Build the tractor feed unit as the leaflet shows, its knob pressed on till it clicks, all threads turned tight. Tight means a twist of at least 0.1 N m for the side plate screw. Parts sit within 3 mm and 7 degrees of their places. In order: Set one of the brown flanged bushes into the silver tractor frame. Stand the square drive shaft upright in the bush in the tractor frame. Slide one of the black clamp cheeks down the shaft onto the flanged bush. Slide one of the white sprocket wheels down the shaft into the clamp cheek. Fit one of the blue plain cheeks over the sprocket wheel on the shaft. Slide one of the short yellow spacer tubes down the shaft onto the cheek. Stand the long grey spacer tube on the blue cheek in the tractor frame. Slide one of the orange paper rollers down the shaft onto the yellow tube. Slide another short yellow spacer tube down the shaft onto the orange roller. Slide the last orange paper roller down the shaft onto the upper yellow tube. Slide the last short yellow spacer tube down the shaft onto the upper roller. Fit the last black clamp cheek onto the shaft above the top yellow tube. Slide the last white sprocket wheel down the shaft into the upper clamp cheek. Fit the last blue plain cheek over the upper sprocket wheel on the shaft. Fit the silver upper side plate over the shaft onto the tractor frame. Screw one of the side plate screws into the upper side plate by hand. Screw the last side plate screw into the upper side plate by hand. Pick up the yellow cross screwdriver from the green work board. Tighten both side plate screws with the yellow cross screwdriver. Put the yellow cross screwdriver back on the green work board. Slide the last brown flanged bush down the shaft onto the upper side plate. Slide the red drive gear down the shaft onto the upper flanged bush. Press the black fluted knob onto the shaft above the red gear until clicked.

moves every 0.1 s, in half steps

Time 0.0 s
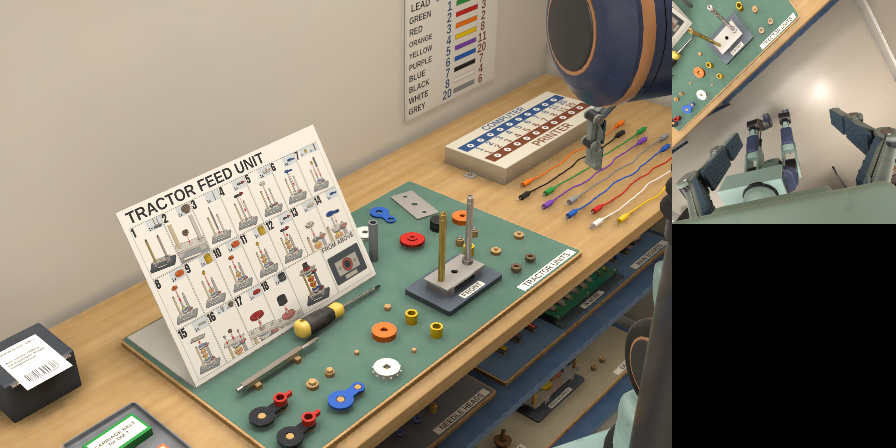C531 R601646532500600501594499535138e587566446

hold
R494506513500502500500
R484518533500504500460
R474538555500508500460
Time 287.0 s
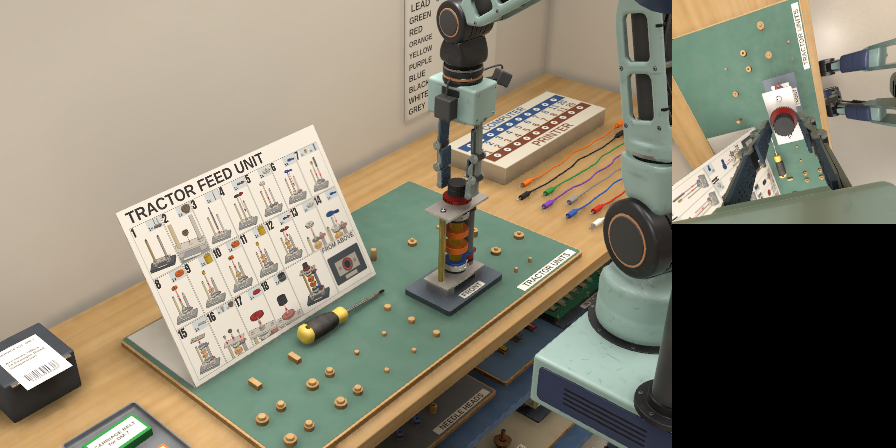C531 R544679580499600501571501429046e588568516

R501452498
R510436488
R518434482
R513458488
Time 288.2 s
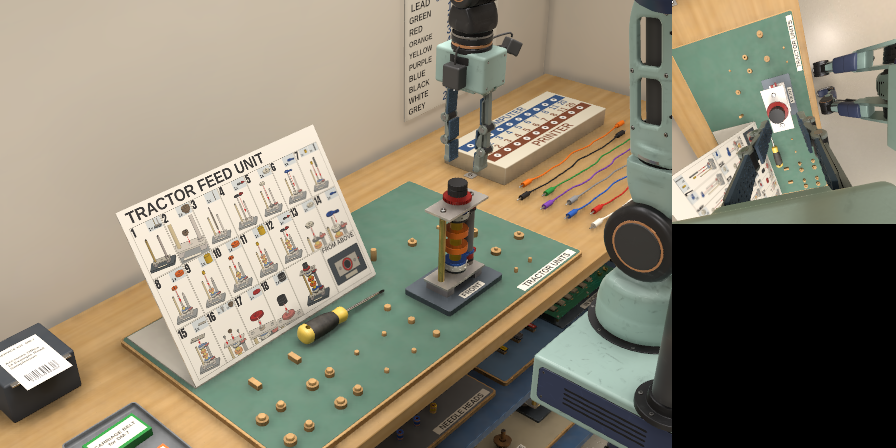C531 R546665577499600501571501430046e591566506

R502500501
Re491500495
R500500500500500500534
R514484483
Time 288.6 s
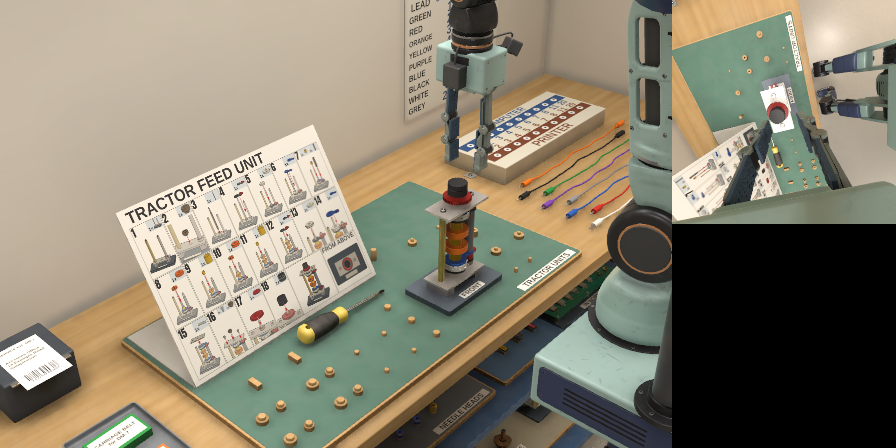C531 R546665577499600501571501429047e590566506

R539462460
R550454454
R542468460e569500469
R522486477500500497500
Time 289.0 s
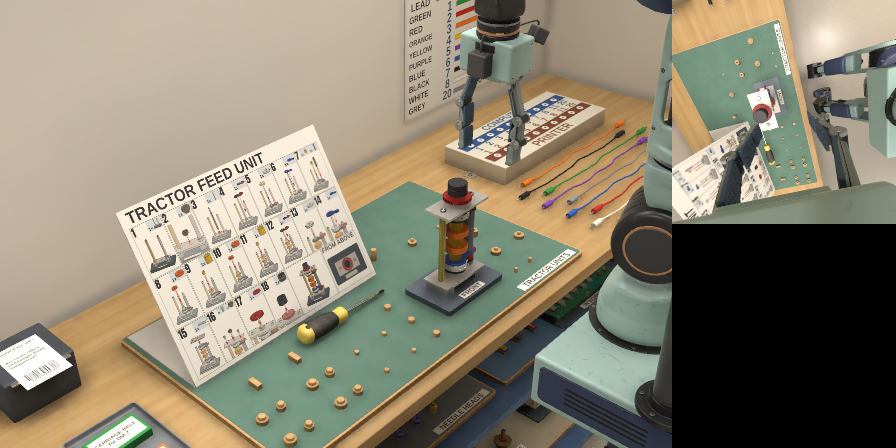C531 R555657569498600501571502429080e604565498

R508494491
hold
hold
hold
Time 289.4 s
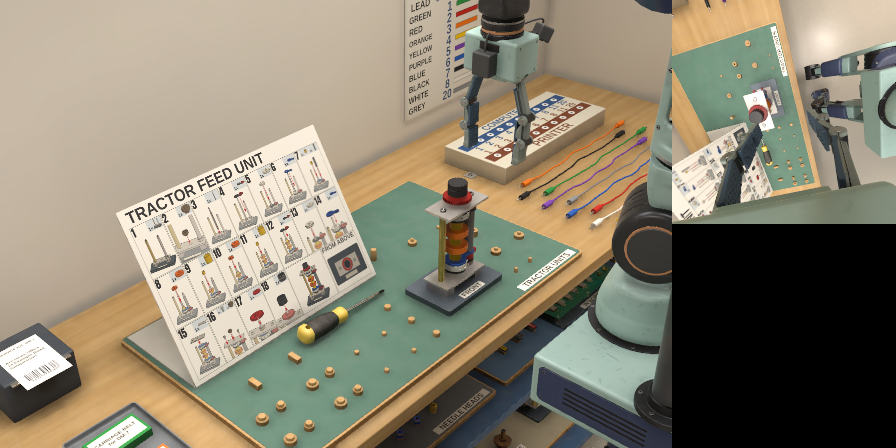C531 R556656568500600501571501429080e606565498

hold
hold
hold
hold
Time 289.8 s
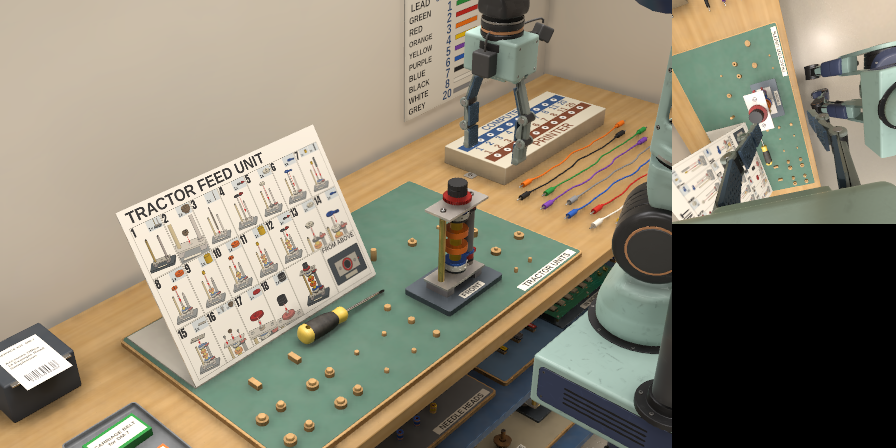C531 R556656568500600501571501429080e606565498

hold
hold
hold
hold
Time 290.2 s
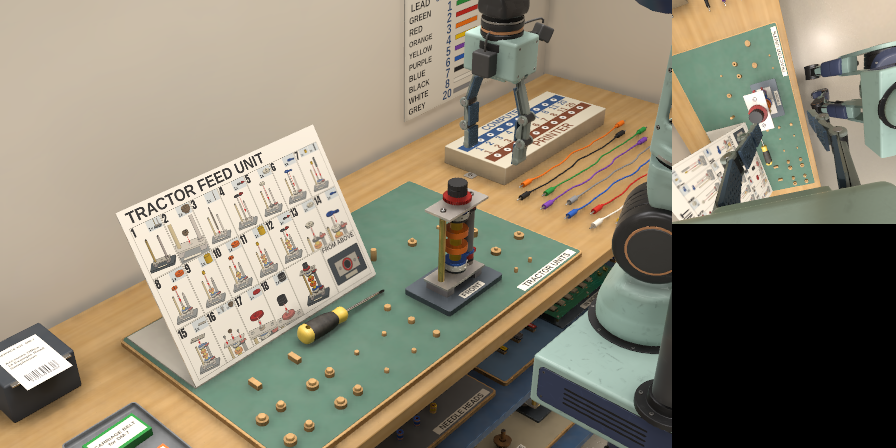C531 R556656568500600501571501429080e606565498

done
